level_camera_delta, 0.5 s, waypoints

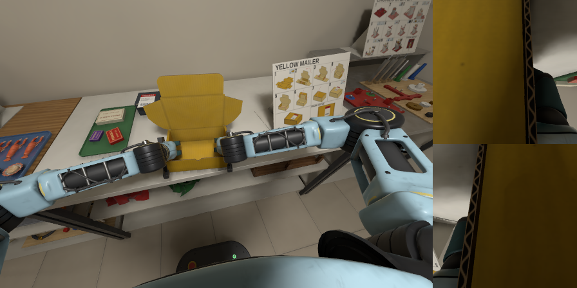R 40 469 391, -3 73 68, -100 1 -6, 11, tips 18 -14 130, 19 13 128, -19 8 129, -19 -14 130. L -188 466 366, -8 71 70, -99 3 -14, 7, tips 18 15 130, 19 -8 128, -19 -9 129, -19 13 129. Base. Head -10 50. Camera 504, 0 77 64, 100 0 0

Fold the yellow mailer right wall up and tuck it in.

R500513503505498502489t500506498i500500500m500495498r500510496 L500506504503500501497t500498499i500501500m500502499r500496499 B500500500
